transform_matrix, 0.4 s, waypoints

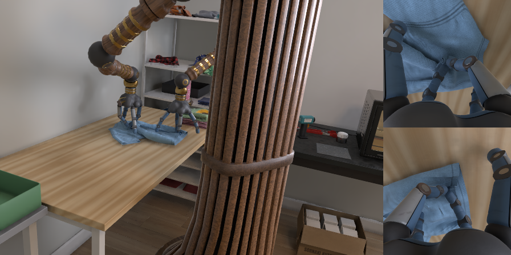R 517 -62 811, 0 1 -100, -92 40 0, 0, tips 0 -12 177, 115 0 177, 1 6 174, -116 0 177. L 668 165 822, 0 0 -100, 15 99 0, 0, tips 0 11 177, 116 0 177, 0 -7 174, -128 0 172. Base. Camera -981 888 1427, 78 -54 -32, -54 -83 9
right matrix: -0.396 -0.918 -0.002 0.517 -0.918 0.396 0.007 -0.062 -0.006 0.004 -1.000 0.811; gripper: 0.000; thumb: 0.000 -0.012 0.177; index: 0.115 0.000 0.177; middle: 0.001 0.006 0.174; ring: -0.116 0.000 0.177
left matrix: -0.989 0.150 0.003 0.668 0.150 0.989 0.004 0.165 -0.002 0.004 -1.000 0.822; gripper: 0.000; thumb: 0.000 0.011 0.177; index: 0.116 0.000 0.177; middle: 0.000 -0.007 0.174; ring: -0.128 0.000 0.172
base: 0.000 0.000 0.000

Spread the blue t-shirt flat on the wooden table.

right matrix: -0.396 -0.918 -0.002 0.517 -0.918 0.396 0.008 -0.062 -0.007 0.005 -1.000 0.811; thumb: 0.000 0.008 0.164; middle: 0.000 -0.018 0.157; ring: -0.115 0.000 0.177
left matrix: -0.989 0.148 0.006 0.669 0.148 0.989 0.006 0.164 -0.005 0.007 -1.000 0.820; thumb: 0.000 -0.008 0.164; middle: 0.000 0.017 0.157; ring: -0.129 0.000 0.171
